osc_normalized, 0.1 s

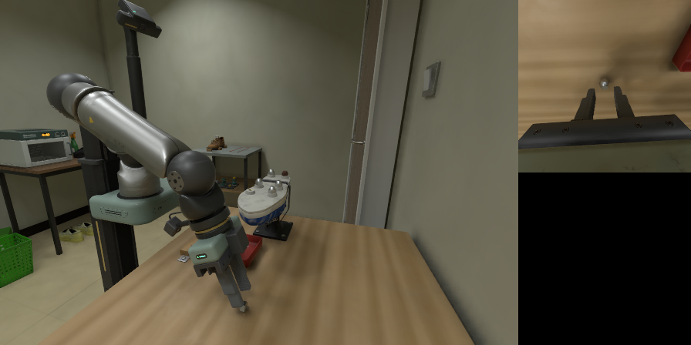R 608 -372 41, 36 1 -93, -3 100 0, 30. Base. Camera 741 -694 348, -29 92 -25, 95 30 1

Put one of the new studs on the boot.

[0.000, 0.000, 0.000, 0.000, 0.000, 0.000, 0.46, 0.000, 0.000, 0.000]
